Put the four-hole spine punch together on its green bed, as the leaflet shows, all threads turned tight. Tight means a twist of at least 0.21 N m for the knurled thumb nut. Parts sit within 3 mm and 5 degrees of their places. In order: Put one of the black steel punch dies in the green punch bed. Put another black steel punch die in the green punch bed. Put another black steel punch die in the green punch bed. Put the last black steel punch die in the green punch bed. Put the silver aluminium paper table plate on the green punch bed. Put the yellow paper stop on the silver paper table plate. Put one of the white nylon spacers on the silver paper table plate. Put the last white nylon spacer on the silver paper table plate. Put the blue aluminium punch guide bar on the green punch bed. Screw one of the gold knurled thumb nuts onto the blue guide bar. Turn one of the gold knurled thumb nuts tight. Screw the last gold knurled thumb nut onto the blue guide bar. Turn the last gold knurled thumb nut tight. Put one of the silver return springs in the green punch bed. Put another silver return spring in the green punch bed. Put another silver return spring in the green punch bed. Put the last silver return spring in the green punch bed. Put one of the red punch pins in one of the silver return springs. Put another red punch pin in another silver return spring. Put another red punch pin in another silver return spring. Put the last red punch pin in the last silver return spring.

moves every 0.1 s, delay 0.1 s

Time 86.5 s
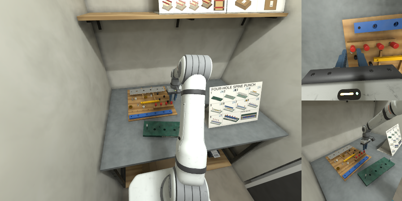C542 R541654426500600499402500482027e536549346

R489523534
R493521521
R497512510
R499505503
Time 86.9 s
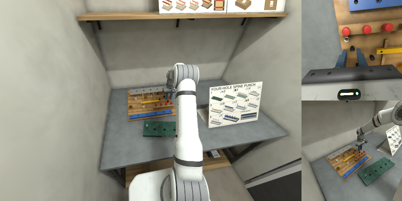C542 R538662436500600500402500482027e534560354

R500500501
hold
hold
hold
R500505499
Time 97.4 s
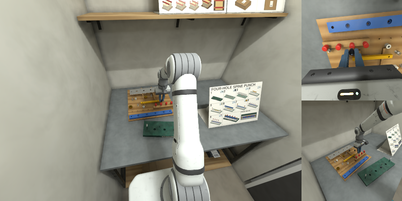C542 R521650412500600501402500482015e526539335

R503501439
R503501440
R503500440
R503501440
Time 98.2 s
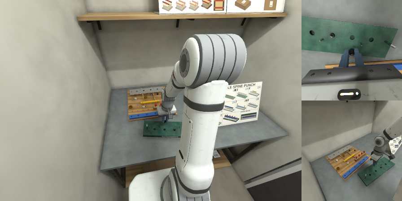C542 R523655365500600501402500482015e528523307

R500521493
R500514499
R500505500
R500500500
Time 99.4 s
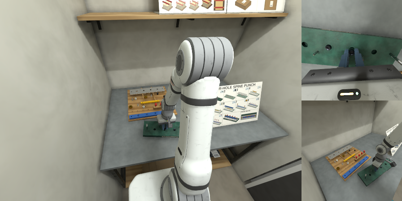C542 R523665362500600500402500482015e527527314

R500509500
R500505500
hold
hold
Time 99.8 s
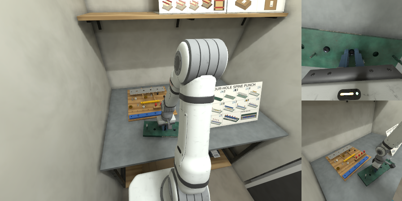C542 R523668362500600500402500482015e527528317

R500500500500500500510
hold
hold
hold
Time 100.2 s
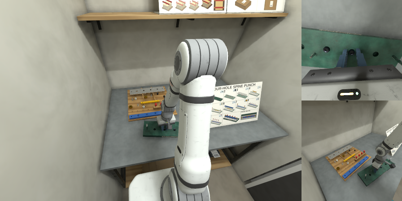C542 R523668362500600500402500482025e527528317

R500493500
R500482501
R501476509
R502477522
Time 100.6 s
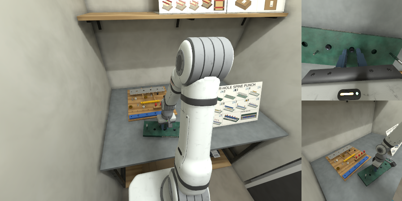C542 R523661364500600501402500482025e528525312

R503483538499500500503
R504490552
R505494560
R506495562
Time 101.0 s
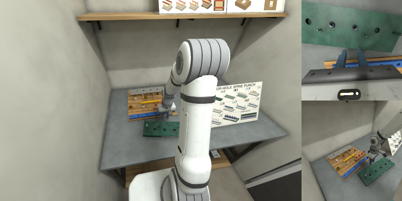C542 R525656384500600499402500482028e528530321

R506495561
R506496561
R505496561
R505495562
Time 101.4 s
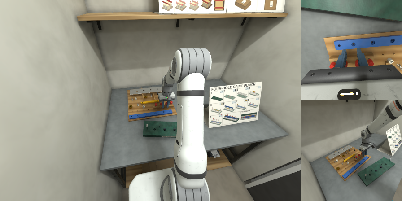C542 R527654411500600499402500482028e529540336

R505495562
R506496562
R506497560
R505498559
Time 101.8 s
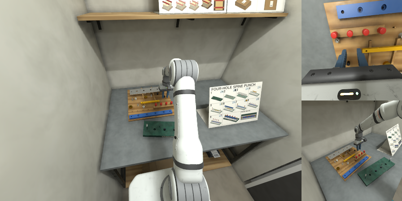C542 R529652437500600499402500482028e530557352

R504503551
R503512537
R502520521
R501525508
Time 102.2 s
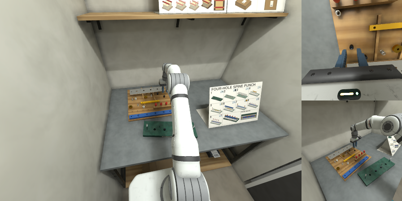C542 R530656454500600499402500482028e531576364

R500521502
R500511500
hold
hold
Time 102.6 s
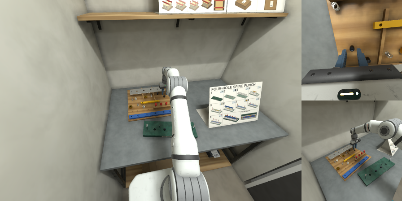C542 R530662455500600500402500482028e531579365

hold
hold
R500505500
R500511500
R499515500500500501500
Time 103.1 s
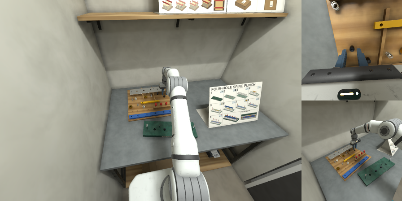C542 R530665455500600500402500482028e531579366

R499513499
R500508499
hold
hold
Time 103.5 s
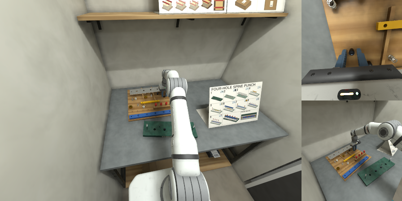C542 R530668454499600500402499482028e531581366

R500499500500500500484
hold
hold
hold
hold
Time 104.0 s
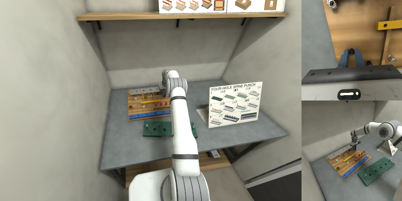C542 R530668455499600500402499482016e531581366

hold
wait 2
R500487500500500500490
R500474500
R500466499
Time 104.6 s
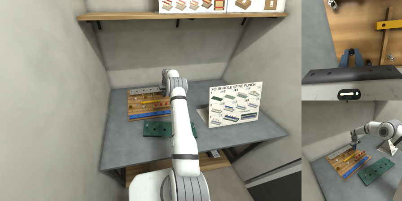C542 R530663455499600500402499482015e531579365

R499466494
R495472481
R490481466
R487490453
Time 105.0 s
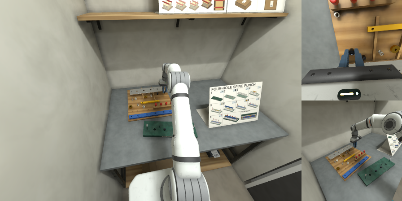C542 R528651447499600500402499482015e530565358

R485495445
R483497441
R483498440
R484499440
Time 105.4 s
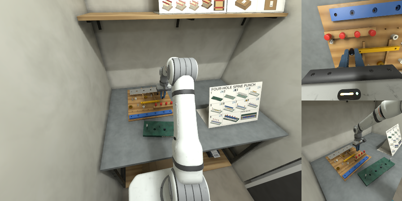C542 R521650422500600500402500482015e527545342

R483499441
R483498441
R483498441
R484499441
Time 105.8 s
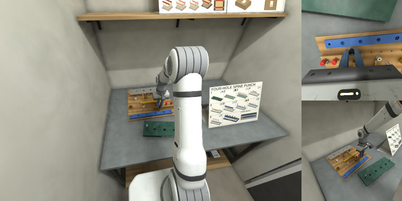C542 R514650396500600500402500482015e524532325

R484499441
R484500442
R485502446
R488510458
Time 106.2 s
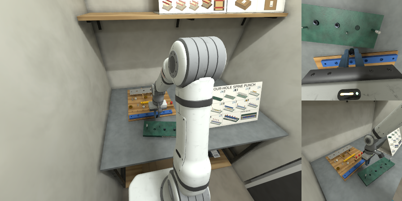C542 R508650372500600500402500482015e523524309

R492517472
R496523486
R499524496
R500516500
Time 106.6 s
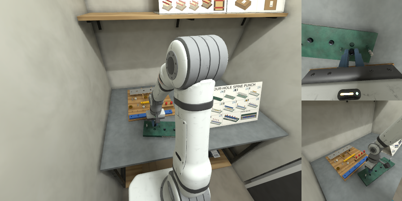C542 R506659364499600500402499482015e521525311

R500506501
hold
hold
hold
hold
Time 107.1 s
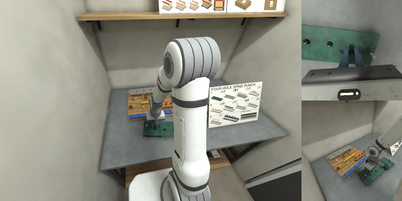C542 R506661364499600500402499482015e520526312

R500505497
R499510495
R499511497
R500509499
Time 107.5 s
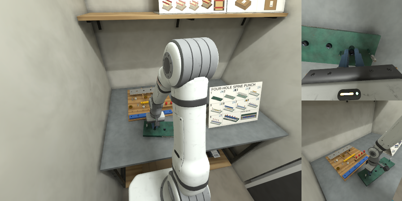C542 R505664363499600500402499482015e519527314

R500509500
R500509499
R500506500
hold
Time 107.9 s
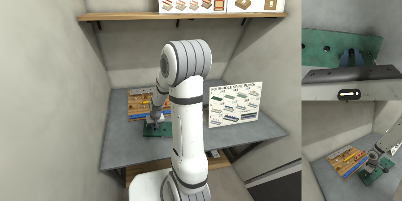C542 R505668362499600500402499482015e519529317

hold
R500499500500500500510
hold
hold
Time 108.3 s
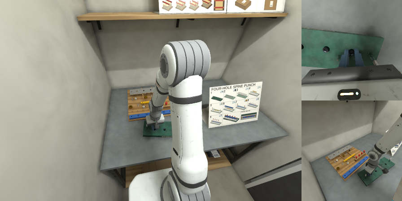C542 R505667363499600500402499482021e519529317

hold
R500498500
R500488500
R500478501
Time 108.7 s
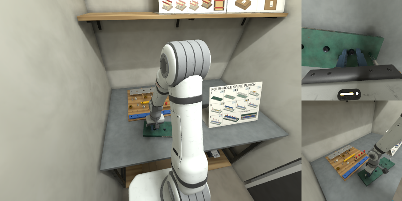C542 R505667363499600500402499482025e519528315

R501474510
R502477522
R504484539
R506491551500500500503
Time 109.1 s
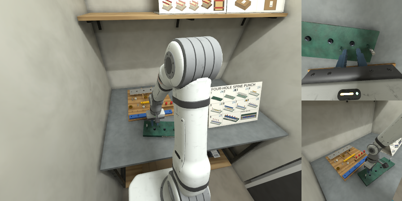C542 R506656369499600500402499482025e521527313

R506496559
R506497561501500500500
R506497561
R507497560
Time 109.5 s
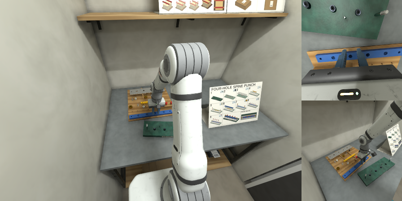C542 R508654395499600500402499482028e521535328

R506497561
R506497561
R506497560502500499500
R506497561
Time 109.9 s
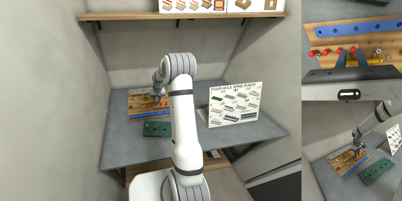C542 R511653421499600500402499482028e522548344

R506497561
R506498560
R505499554
R505500548
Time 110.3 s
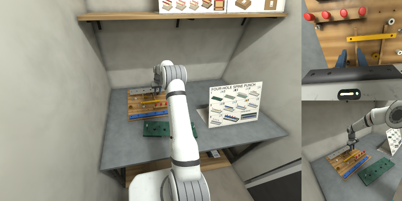C542 R513651447500600501402500481028e522568360

R504504541
R503512533
R502520522
R500525510
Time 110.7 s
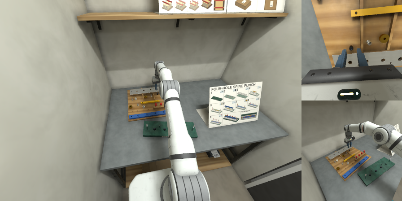C542 R515655463500600501402500482028e523595370

R499521503
R499511500
R500504500501500500500
hold
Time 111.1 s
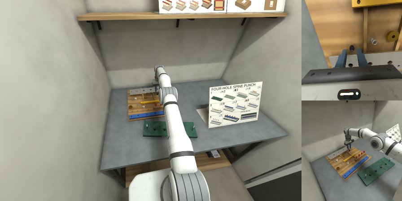C542 R515662464500600501402500482028e523597371

hold
hold
R500505500
R500511499
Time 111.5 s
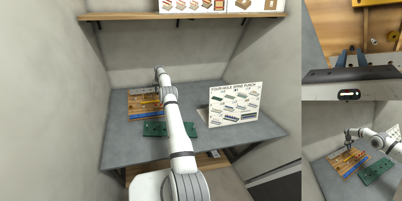C542 R515662464500600502402501482028e523597371

R499514500
R499512500
R500508500
hold
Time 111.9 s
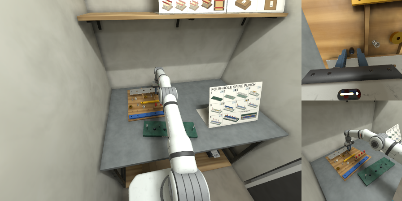C542 R515668464500600502402500482028e523599371

hold
R500499500501500501484
hold
R500499499500500500500
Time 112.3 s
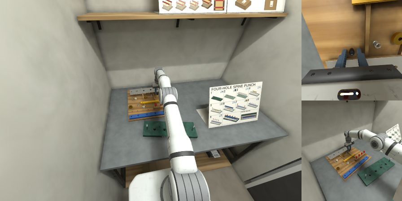C542 R515668465499600503402500482026e523597371

hold
hold
hold
R500488500500500500492
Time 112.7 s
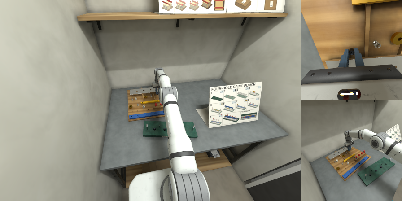C542 R515668464500600503402500481015e523598371

R500474500
R501465498
R503466494
R507475484
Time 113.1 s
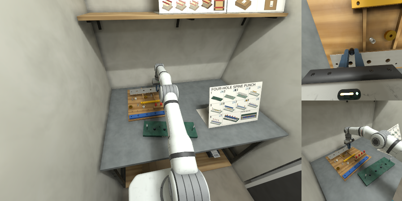C542 R515656463500600503402500481015e523591369

R510484474
R514489466
R518494456
R522497447
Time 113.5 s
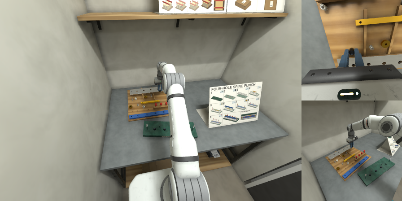C542 R521651449500600503402500481015e526566358

R523497442
R523498441
R524499441
R524498441
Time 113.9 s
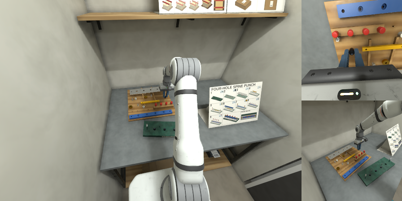C542 R532650425499600504402500481015e531545342

R524498441
R524498441
R524498442
R524498442
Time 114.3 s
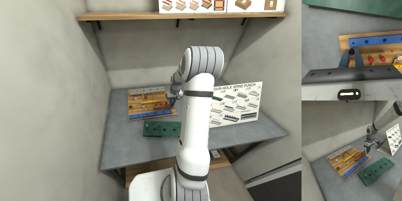C542 R542649399499600504402500481015e536532325

R524498442
R523499442
R523500444
R521503448
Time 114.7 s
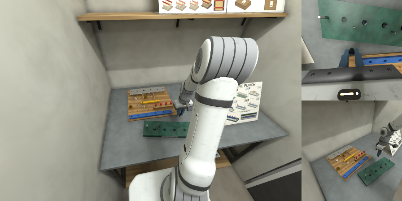C542 R553649375499600504402500481015e539524308

R516511461
R510520476
R505526490
R502525497
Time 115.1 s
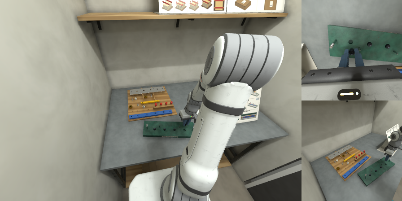C542 R558656363500600503402500481015e541524307

R501516500
R500506500
hold
hold
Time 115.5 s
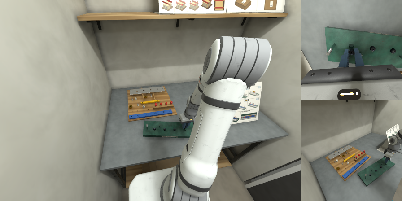C542 R558661363500600503402500481015e542526310

hold
R501504498
R502508495
R501510496
R500510499
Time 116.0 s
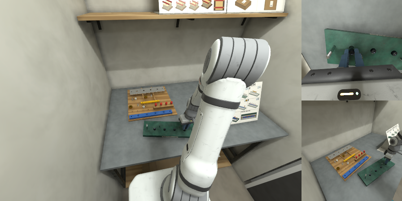C542 R558664361500600503402500481015e543526312

R500510500
R500509500
R500505500
hold
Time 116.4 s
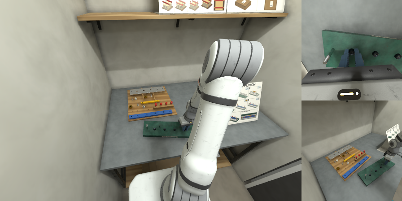C542 R558667361500600503402500481015e544528315

hold
R500500500500500500510
hold
hold
hold
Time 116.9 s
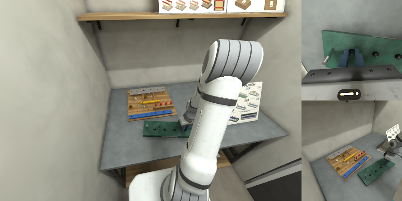C542 R558667361500600503402500481025e544528315

R500498500
R500487500
R499476501
R496472506
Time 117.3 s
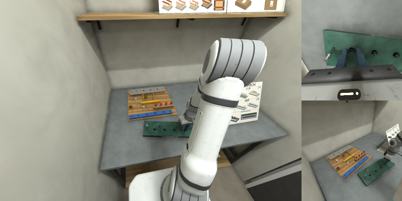C542 R558662362500600503402500481025e543526311

R492475515
R484483531503500501500
R476490546506500502525
R471496554507500502500
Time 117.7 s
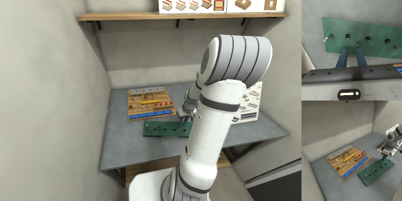C542 R551654374499600507402500482025e539525310

R469498556508500501500
R469499556508500501500
R469499557507500502500
R469500557507500502500
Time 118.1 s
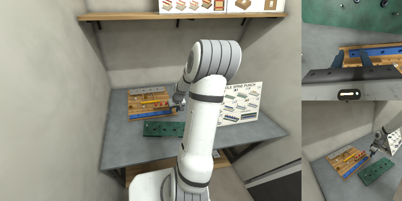C542 R538653398497598517402500482050e535530322

R469499557508500502500
R469498556508500501500
R470499557507500501500
R469499557507500502500
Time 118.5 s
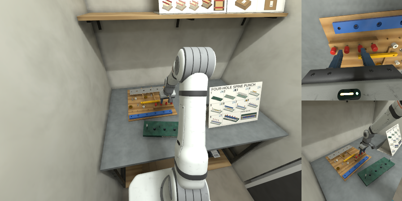C542 R524652422495596527402500482050e529538334

R469499557508500502500
R470499557508500501500
R470499557508500501500
R469499557508500502500
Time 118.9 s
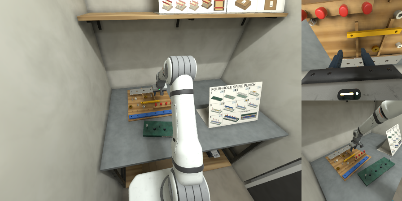C542 R510652447493593537402500482050e523549346

R469498557508500502500
R469499557508500501500
R470499557508500501500
R470499556509500502500
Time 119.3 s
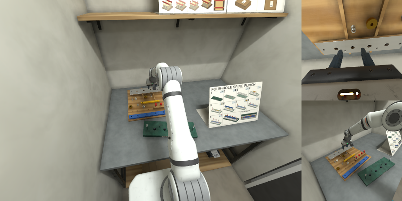C542 R497651471491588546402500482050e516566358

R472501554509500502500
R477510543506500501500
R485518530
R493523515
